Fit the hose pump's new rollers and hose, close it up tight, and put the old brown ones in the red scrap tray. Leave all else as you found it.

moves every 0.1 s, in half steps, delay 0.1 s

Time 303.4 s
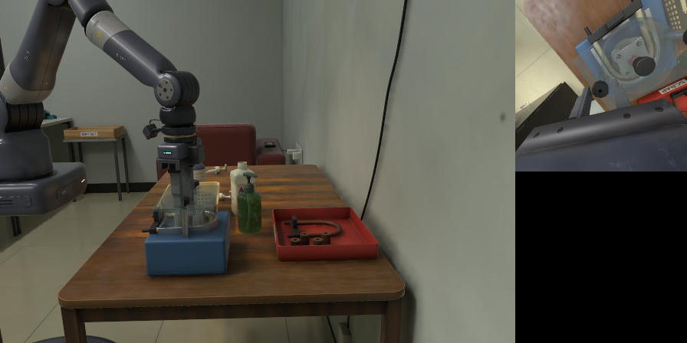C514 R458564453500600500525500597038e400451481

R498498501500398500500
R498498501500388500500
R498498501500384500500
R499500498500388500500
R500500500500386500500
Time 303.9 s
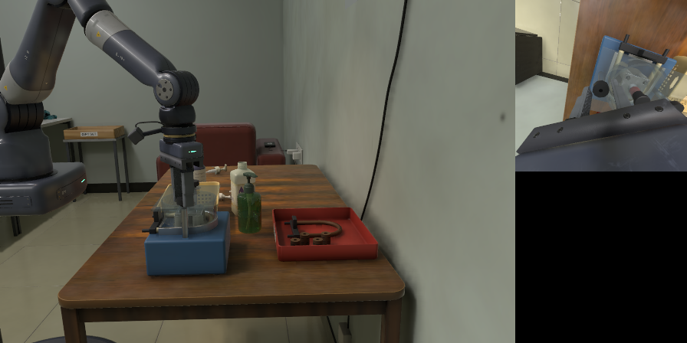C514 R458564453500600500436500576038e400451481

R498498501500386500500
R498498501500386500500
R498498501500386500500
R498500501502386499500
R497498499502386499500
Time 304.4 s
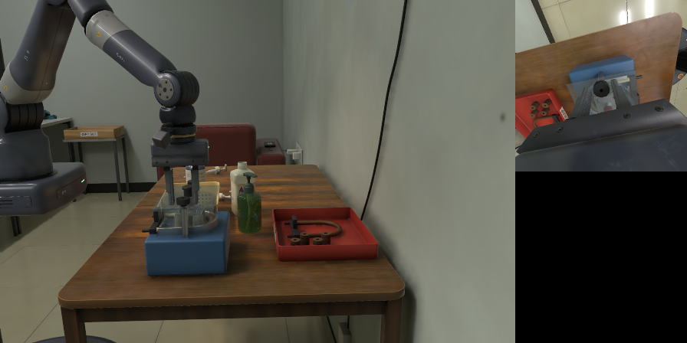C514 R458564453500600500402500481038e400451481

R499498498500386500500
R500498500500386500500
R498500501500388500500
R498500501500388500500
R498498501500384500500
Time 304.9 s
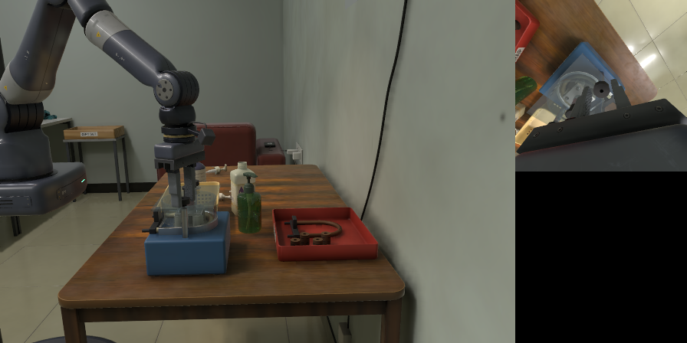C514 R458564453500600500468500405038e400451481

R498498501500386500500
R497498499500386500500
R497500499500386500500
R500500500500388500500
R500498500500388500500
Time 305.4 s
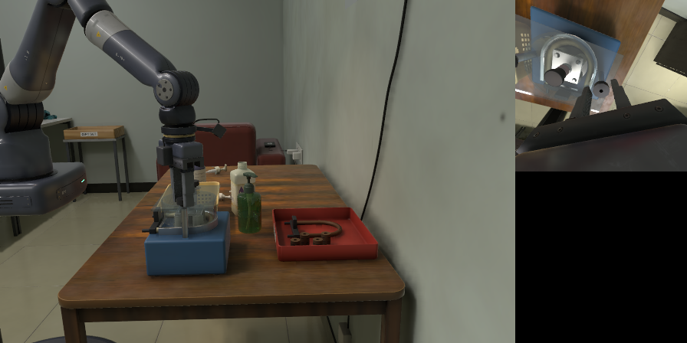C514 R458564453500600500567500426038e400451481

R498498501500386500500
R498498501500386500500
R498498501500388500500
R498498501502386499500
R497500499502410499500
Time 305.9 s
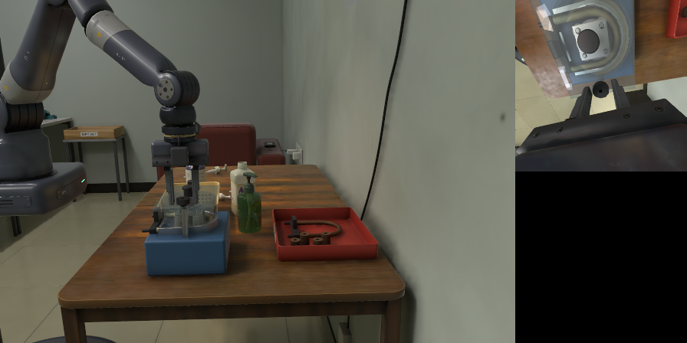C514 R458563453499600500598501521038e400451481

R497500499499456498500
hold
R500498500500498500500
hold
hold
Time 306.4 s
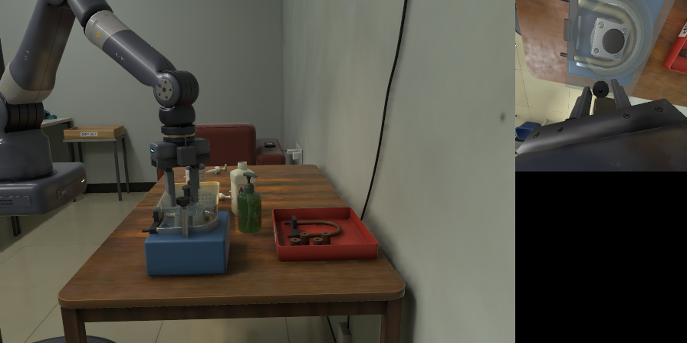C514 R458564453500600500587500550038e400451481

R498498501500502500462
hold
hold
hold
hold
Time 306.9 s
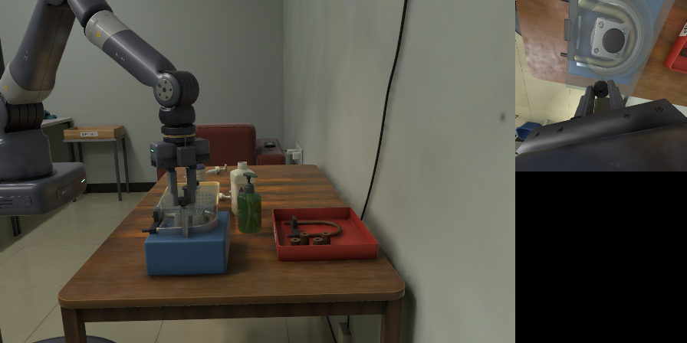C514 R458564453500600500587500549026e400451481

hold
R500498500500524500500
R500498500500570500500
R500498500499602498500
R500498500500612500500
R500498500500614500500
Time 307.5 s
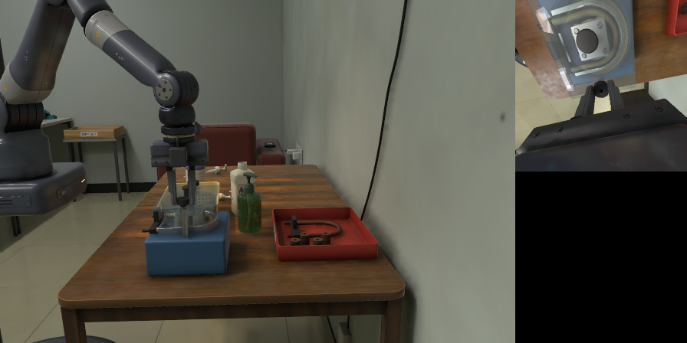C514 R458564453500600500599500487026e400451481

R500498500500614500500
R500498500500616500500
R498498501500614500500
R498498501500612500500
R498498501500614500500
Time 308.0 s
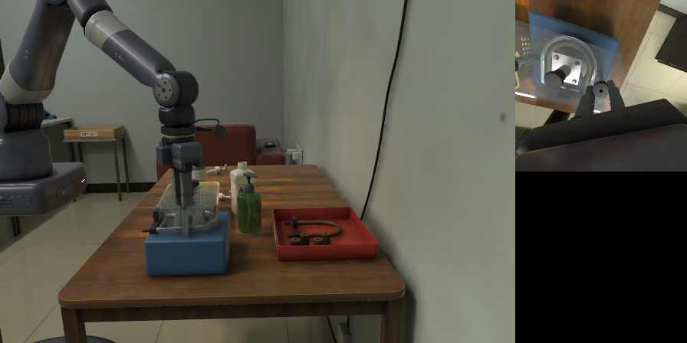C514 R458564453500600500547500412026e400451481

R500498500500616500500
R500498500500614500500
R500498500500614500500
R498498501500612500500
R498498501500612500500
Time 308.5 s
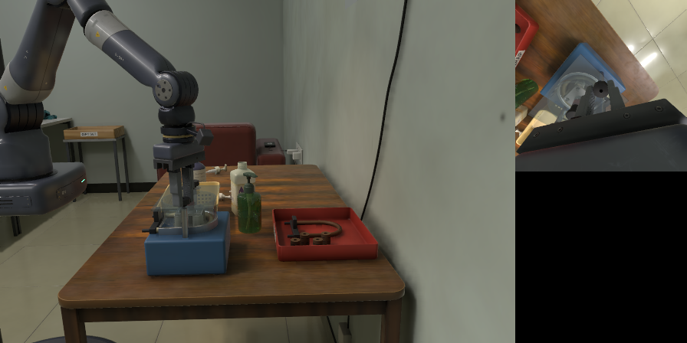C514 R458564453500600500446500416026e400451481

R498498501500614500500
R498498501500614500500
R498498501500614500500
R498498501500614500500
R500498500500612500500
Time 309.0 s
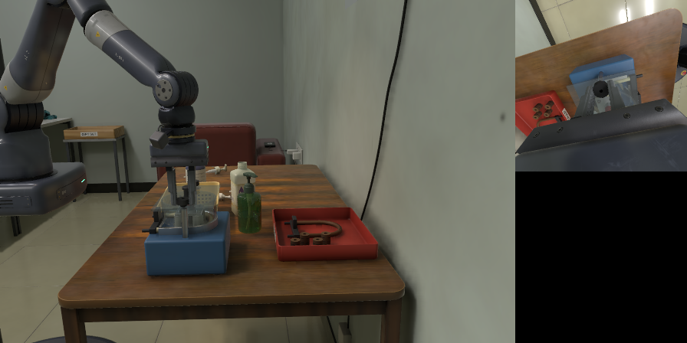C514 R458564453500600500400500506026e400451481

R500498500500614500500
R500498500500614500500
R498498501500614500500
R498500501500614500500
R498500501500614500500
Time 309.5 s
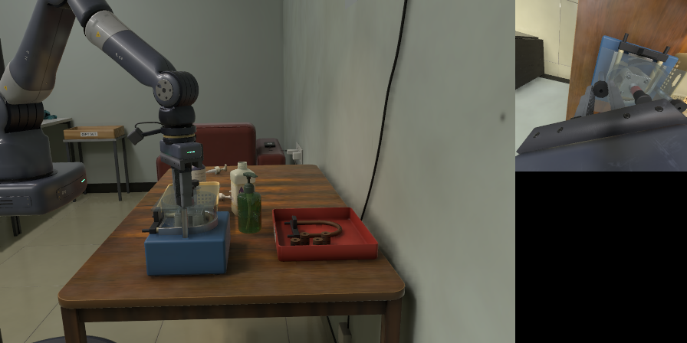C514 R458564453500600500457500590026e400451481

R500500500500612500500
R500500500500588500500
R500498500500544500500
hold
hold
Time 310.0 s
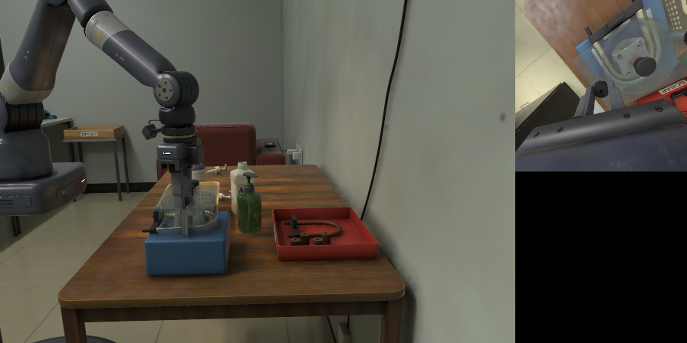C514 R458564453500600500527500596026e400451481

R500498500500500500512
hold
R498500501
hold
R498500501500490500500
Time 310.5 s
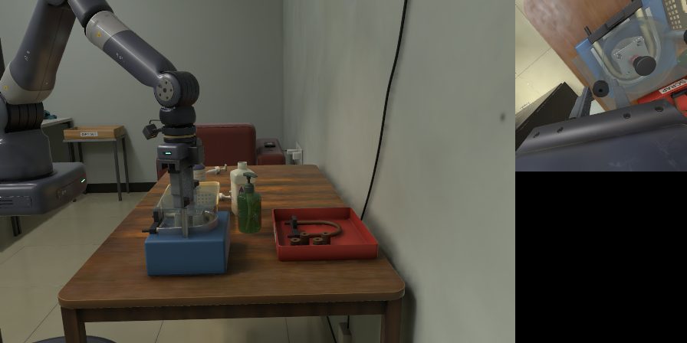C514 R458564453500600500527500596038e400451481

R498498501500450500500
R498498501500408500500
R498498501500388500500
R498498501502384499500
R497498499502384499500
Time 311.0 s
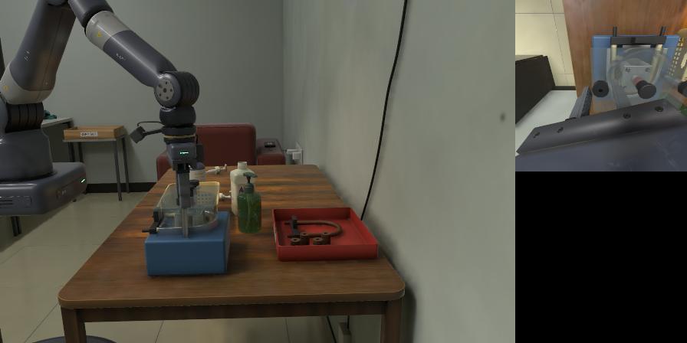C514 R458564453500600500461500592038e400451481

R497498499500382500500
R500500500500384500500
R500500500500384500500
R498500501500382500500
R498498501500382500500
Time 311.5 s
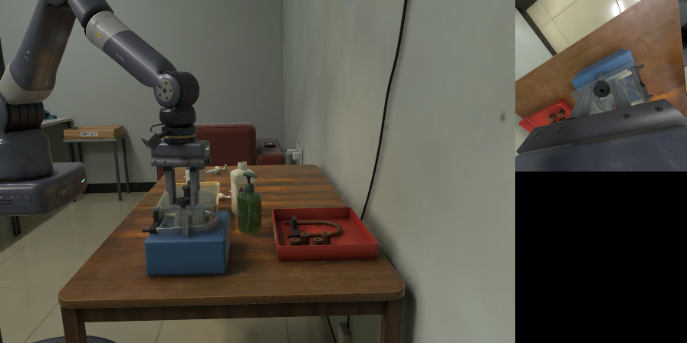C514 R458564453500600500400500507038e400451481

R498498501500384500500
R497498499500382500500
R497498499500382500500
R500498500500382500500
R500498500500384500500
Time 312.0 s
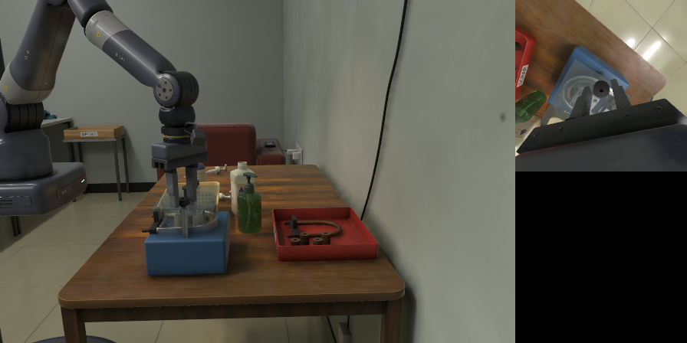C514 R458564453500600500447500415038e400451481

R498500501500382500500
R497500499500382500500
R498498501500392500500
R498498501500432500500
R498498501500474500500
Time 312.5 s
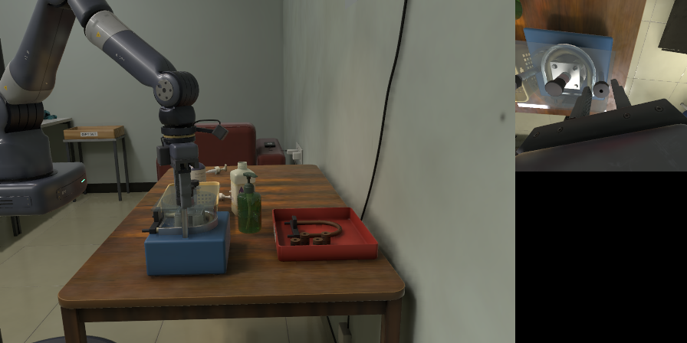C514 R458564453500600500545500411038e400451481

hold
hold
R500500500500500500462
hold
hold
R497498499
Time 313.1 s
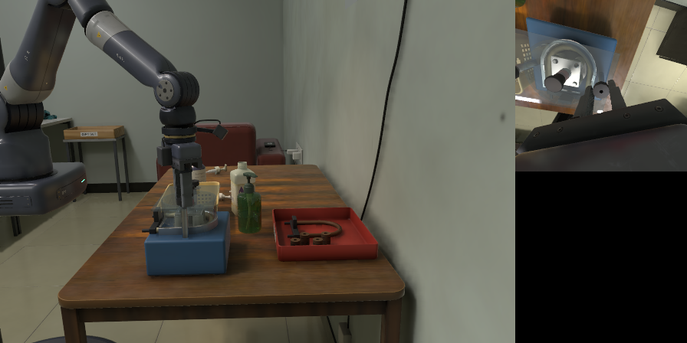C514 R458564453500600500550500413026e400451481

hold
hold
R497498499500508500500
R497498499500544500500
R497498499500584500500
R498498501500604500500
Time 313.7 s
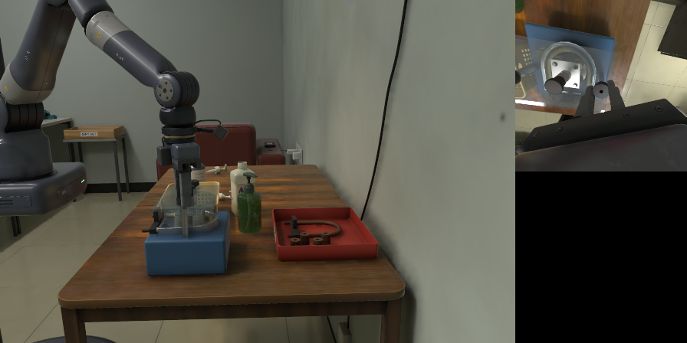C514 R458564453500600500537500407026e400451481

R498498501500608500500
R497498502500608500500
R497498502500608500500
R497498502500606500500
R497498502500608500500
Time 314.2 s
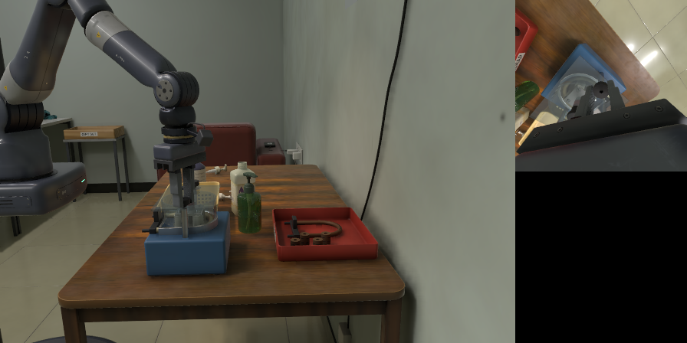C514 R458564453500600500444500417026e400451481

R498498504500608500500
R498498504500606500500
R499498503500606500500
R499498503500608500500
R499498503500608500500
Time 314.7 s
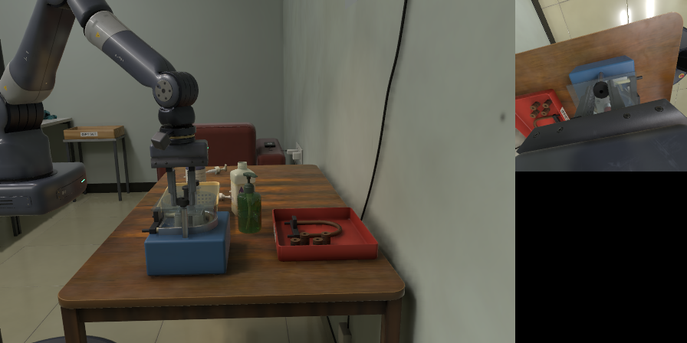C514 R458564452500600500400500502026e400451481

R499498503500606500500
R500498504500608500500
R502498503500608500500
R502498503500608500500
R501498502500604500500
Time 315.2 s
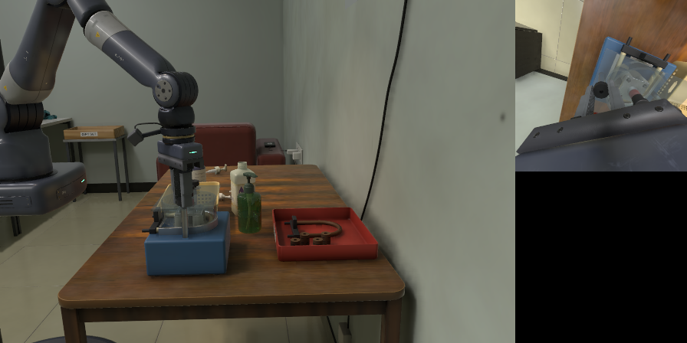C514 R458564453500600500447500585026e400451481

R501498502500566500500
R501498502500526500500
hold
hold
R501498502499506498520
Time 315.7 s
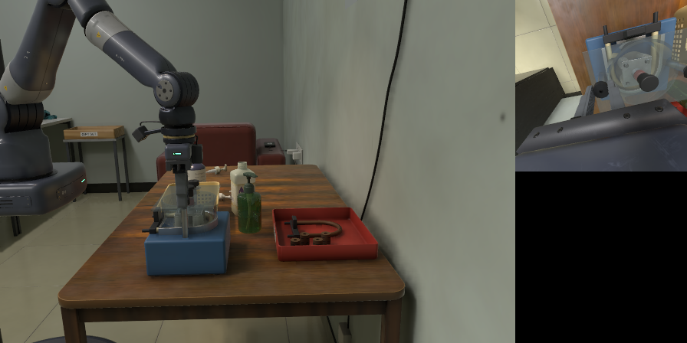C514 R458564453499600500491500600026e400451481

hold
hold
hold
R498498501500500500500
hold
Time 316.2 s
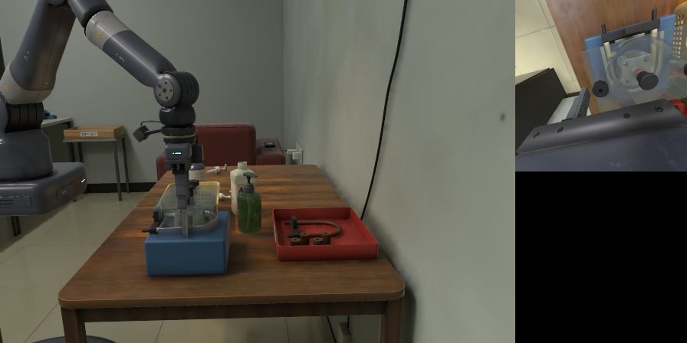C514 R458564453500600500493500600046e400451481

R499496498
R499476498
R497454502
R488440507
R478436510
R463424516
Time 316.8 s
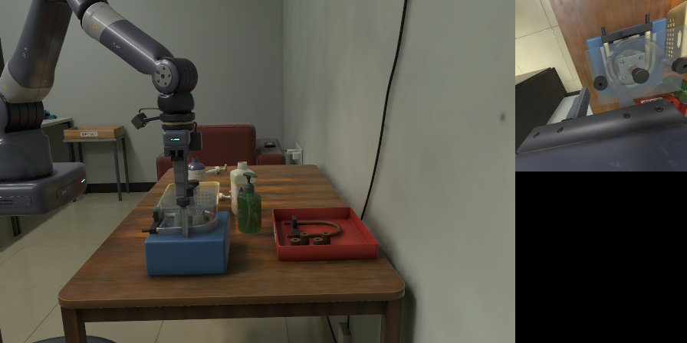C514 R457556453500600500493500600046e396447483

R455416521
R457428522
R464444518
R471462514
R480476509
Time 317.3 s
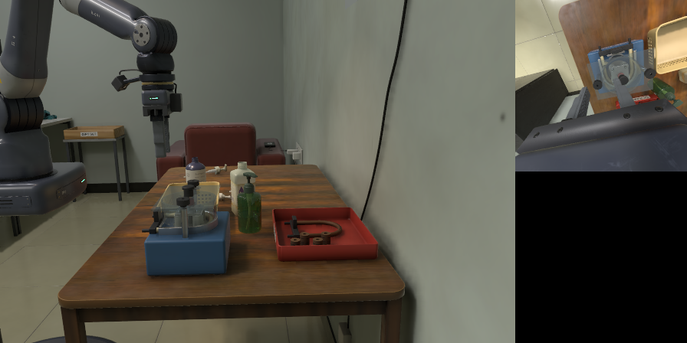C514 R447536459500600499493501600046e380435491

R489488504
hold
hold
hold
hold
